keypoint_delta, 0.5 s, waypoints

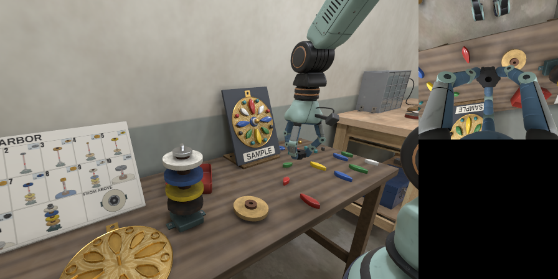R 251 230 544, -1 100 0, -98 0 19, 30, tips 0 -23 145, 21 12 146, -20 12 145. Base. Camera 440, 0 33 94, 100 1 0

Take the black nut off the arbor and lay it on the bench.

R515616502476500482528501516t500528484i463478471m534481474 B500500500
